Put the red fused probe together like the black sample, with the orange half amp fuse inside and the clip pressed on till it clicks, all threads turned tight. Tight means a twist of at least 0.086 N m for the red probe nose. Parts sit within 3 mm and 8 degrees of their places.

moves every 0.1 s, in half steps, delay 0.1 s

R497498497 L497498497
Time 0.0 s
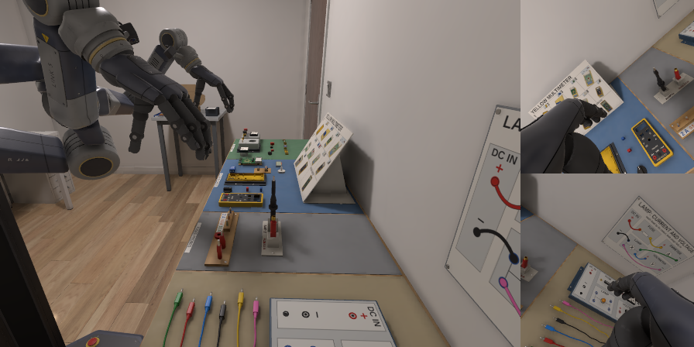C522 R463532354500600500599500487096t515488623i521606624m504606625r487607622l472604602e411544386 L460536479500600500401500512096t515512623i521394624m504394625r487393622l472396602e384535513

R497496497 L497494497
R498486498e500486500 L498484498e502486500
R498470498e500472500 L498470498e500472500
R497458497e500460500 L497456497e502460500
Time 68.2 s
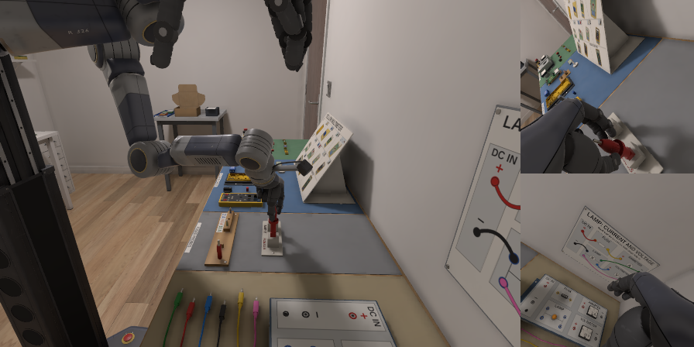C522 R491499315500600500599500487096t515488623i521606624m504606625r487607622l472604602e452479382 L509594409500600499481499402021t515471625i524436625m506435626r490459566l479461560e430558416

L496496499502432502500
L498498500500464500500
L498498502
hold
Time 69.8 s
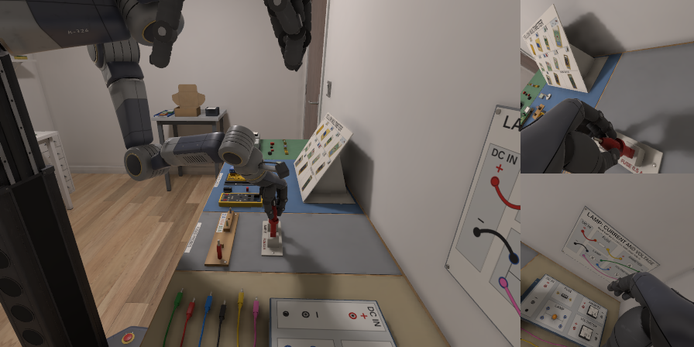C522 R491499315500600500599500487096t515488623i521606624m504606625r487607622l472604602e452479382 L508594409499600499427499432010t516465624i523440625m506441625r490459561l479460555e423563424

L498500502500610500500t498493498i500504499m500502499l500500498
L498500502500606500500t498495498i499502499r499499498
L498500502500602498500t498497499i499501499m500501499l500499499e490506537
L498500500500600498500t498498499r499499500l500499501e511502533
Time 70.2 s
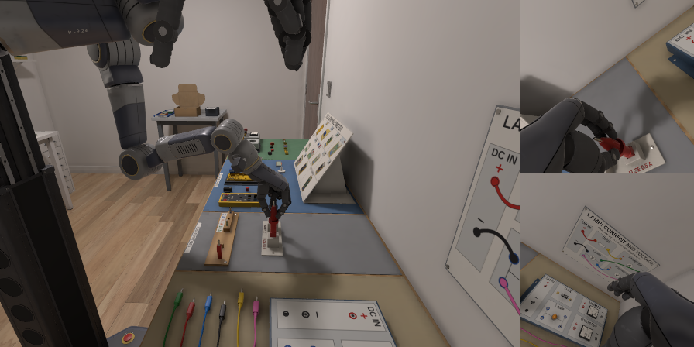C522 R491499315500600500599500487096t515488623i521606624m504606625r487607622l472604602e452479382 L508594409499600500400499506010t516465624i524440625m506440625r490459558l479460553e413567437

L498500502498600500500r500500502e533496526
L498500502500604500500t499493498i500503499m500503499r500500501
L498500502500608500500t500490497i500504499m500504499r500499499l500500499
L498498500500612500500t500490497r500499498l500499498
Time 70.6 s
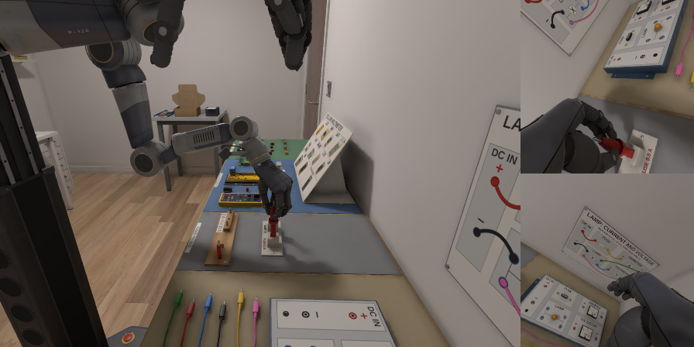C522 R491499315500600500599500487096t515488623i521606624m504606625r487607622l472604602e452479382 L508594409500600501432500573010t515465624i524440625m506440625r490459559l479459554e418566442

L500498500498612500500r500499498
L500500500498612500500i499504499m500504498r500499498l500499498
L498500500500610500500t499492498
L498500500500610500500t499493498
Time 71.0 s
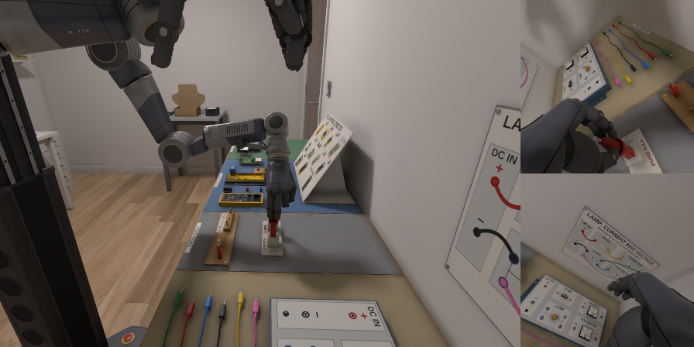C522 R491499315500600500599500487096t515488623i521606624m504606625r487607622l472604602e452479382 L508594410500600500509500600009t515465624i524440625m506440625r490457557l478458551e438560444

L498500500500610500500i499503499m500503499
L498498500500598500500t499494498
L498498500500576500500i499502499m500502499
L498500500500548500500t499495498l501501501
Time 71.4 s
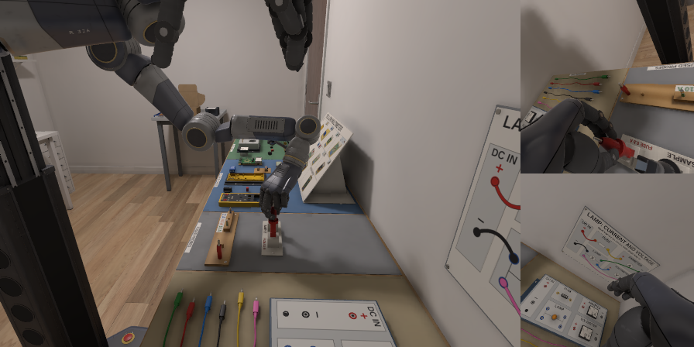C522 R491499315500600500599500487096t515488623i521606624m504606625r487607622l472604602e452479382 L509594410500600500575500566010t515465624i524440625m506440625r490457556l478458551e457547443

L498498500500520498500r500500501
Lt500492498i500504499m500503499
L496500501t500491498m500504499r500500499
Lt500490497l500499499
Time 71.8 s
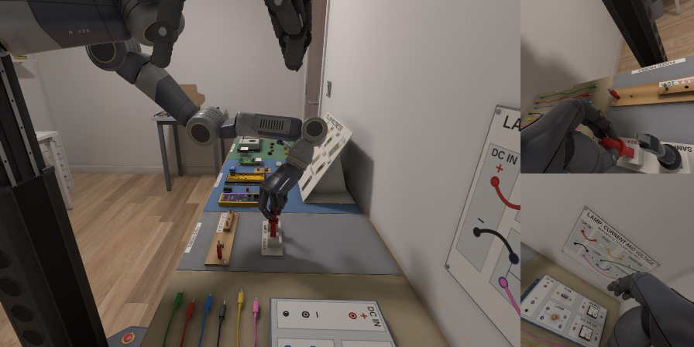C522 R491499315500600500599500487096t515488623i521606624m504606625r487607622l472604602e452479382 L509594410500600500584500554010t515465624i524440625m506440625r490457557l479459552e461542442

Lt500491497
Lt500495498i499503499m500503499
L498500500500496500500t500499500i500501500m500501500r500500501l500501501
L498498500500488500500t500501500i500499500m500499500
L498498500500474500500t500502500i500497500m500497500
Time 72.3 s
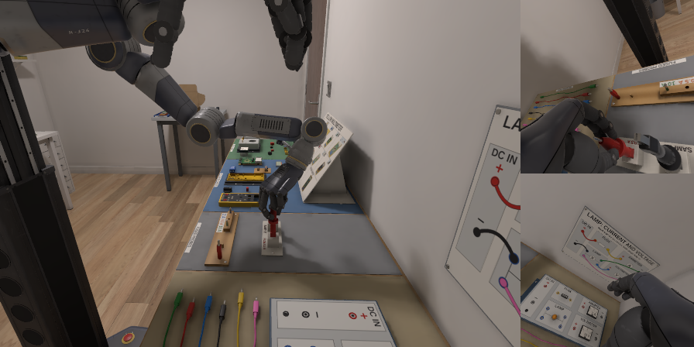C522 R491499315500600500599500487096t515488623i521606624m504606625r487607622l472604602e452479382 L509594410500600500583500555010t515465624i524440625m506440625r490457556l478458551e461543442

L496500499500452500500t500503500i500496500m500496500
L496500499500420500500
L496498501500396500500i500499500
L496498501500386500500t500502500r500501501l501500501
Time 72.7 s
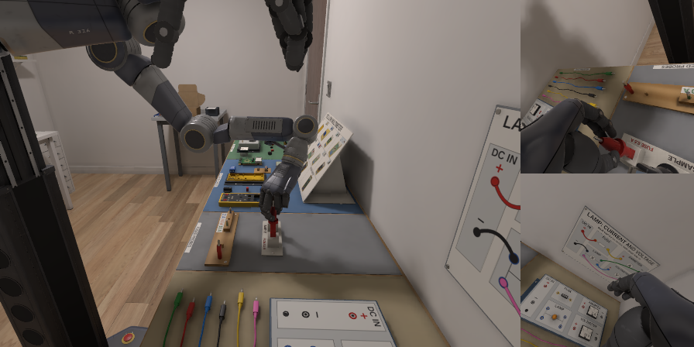C522 R491499315500600500599500487096t515488623i521606624m504606625r487607622l472604602e452479382 L509594409500600500557500582017t515468624i524436625m506436625r490457557l478459552e453550444

L496498501500384500500r500500503l501502503
L496498499500384500500t500502500i500499500r500500504l501502505
L498498498500386500500r500501503
L498498498500388500500m500499500r500501502l500500503
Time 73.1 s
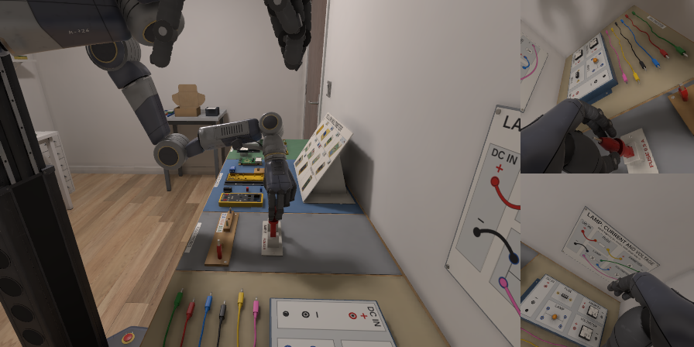C522 R491499315500600500599500487096t515488623i521606624m504606625r487607622l472604602e452479382 L508594410500600500475500597019t515470624i524436625m506436625r490458560l479461555e432563443

L497498497500390500500r500500502l500500503
L497498497500394500500r500500502l500500502
L499498496500398498500r500500502l500500502e462506479
L499498496500398498500r500500502e482500463
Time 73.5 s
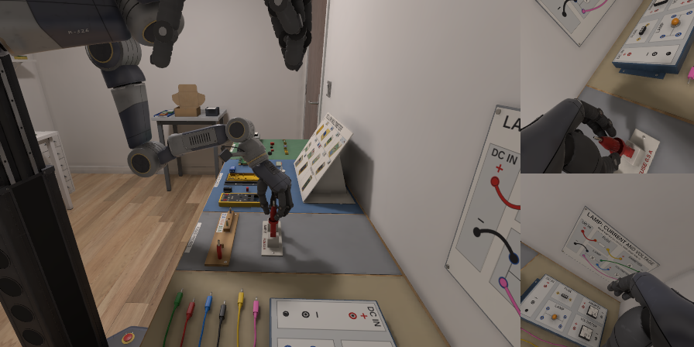C522 R491499315500600500599500487096t515488623i521606624m504606625r487607622l472604602e452479382 L508594410499600500412499547021t515471624i524435625m506435625r490459563l479461559e415567442

L497500495500396500500r500500502
L499500496502392502500r500501501e527490453
L498500498502386502500r500501501
L499500496500384500500
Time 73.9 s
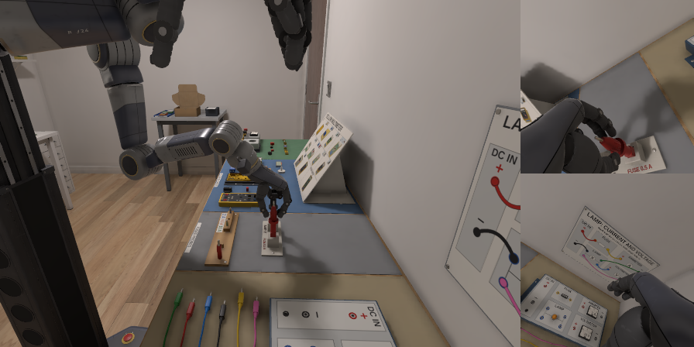C522 R491499315500600500599500487096t515488623i521606624m504606625r487607622l472604602e452479382 L508594410500600499404500471021t515471624i524435625m506435625r490459565l478461560e414566435

L498500498502382500500
L498498498502382502500
L499496496500384502500
L498496498500398502500
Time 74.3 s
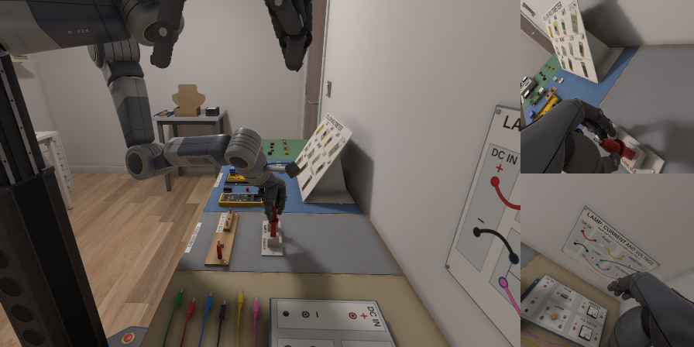C522 R491499315500600500599500487096t515488623i521606624m504606625r487607622l472604602e452479382 L508595409501600500461500408021t515471624i524435625m506435625r490460566l478461560e428559419

L496496499500418502500
L496498499500448502500
hold
L498498502500496500500
